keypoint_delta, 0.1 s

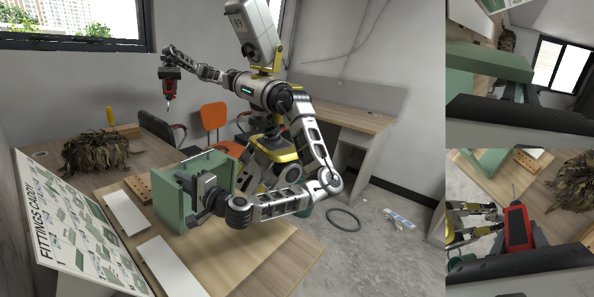R -248 232 1104, 8 84 -54, -99 2 -13, 42. L -105 362 537, -79 0 61, 0 -100 0, 16. Base. Camera 533, 3 43 90, 100 -6 0

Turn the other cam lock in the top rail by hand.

R500499500490500499510500501 L511502518480516467480484467 B500500500
